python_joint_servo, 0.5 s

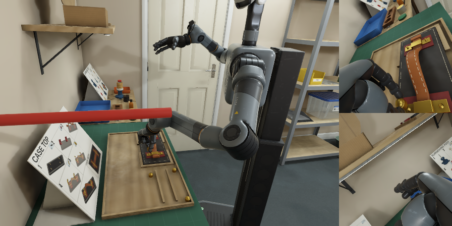R joints 9 81 21 136 -103 52 -75, 460 -118 1330, 35 85 -40, 91 -40 -5, 96, tips 17 -13 122, 29 106 123, 6 107 125, -18 107 121. L joints 3 60 -37 124 39 -47 12, 458 186 889, 0 0 -100, -77 64 0, 5, tips 16 -31 123, 25 -59 125, 6 -45 64, -13 -42 57. Torso joints 753. Base. Camera 218 1036 1440, 15 -91 -38, -98 -19 5
right.servo_j([0.150, 1.408, 0.363, 2.381, -1.802, 0.912, -1.306])
right.gripper.move(0.096)
right.move_thumb(0.017, -0.013, 0.122)
right.move_index(0.029, 0.106, 0.123)
right.move_middle(0.006, 0.107, 0.125)
right.move_ring(-0.018, 0.107, 0.121)
left.servo_j([0.048, 1.049, -0.645, 2.169, 0.687, -0.815, 0.208])
left.gripper.move(0.005)
left.move_thumb(0.016, -0.031, 0.123)
left.move_index(0.025, -0.059, 0.125)
left.move_middle(0.006, -0.045, 0.064)
left.move_ring(-0.013, -0.042, 0.057)
torso.move(0.753)
base.move(0.000, 0.000, 0.000)

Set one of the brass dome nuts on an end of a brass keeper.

right.servo_j([0.151, 1.410, 0.362, 2.381, -1.803, 0.912, -1.304])
left.servo_j([0.039, 1.031, -0.660, 2.146, 0.670, -0.797, 0.202])
left.gripper.move(0.000)
left.move_thumb(0.018, -0.041, 0.121)
left.move_index(0.024, -0.049, 0.122)
